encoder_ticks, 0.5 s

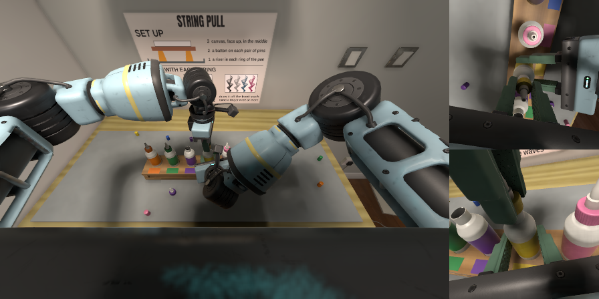R joints 109 -2 -130 111 17 -79 130, 465 61 951, 85 25 -46, 27 -96 -2, 38. L joints 106 21 -93 94 -89 88 159, 467 60 1021, 0 0 -100, -100 8 0, 23. Torso joints 491. Base. Head 0 50. Camera 126 0 1409, 64 0 -77, 0 -100 0
3293,2024,574,3309,2236,1148,3522,38,3250,2291,994,3123,1037,3045,3852,23,491,0,0,2048,2049,2621

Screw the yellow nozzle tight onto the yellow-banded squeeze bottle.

3292,2025,574,3307,2235,1151,3524,33,3246,2294,992,3122,1034,3042,3848,18,491,0,0,2048,2048,2621
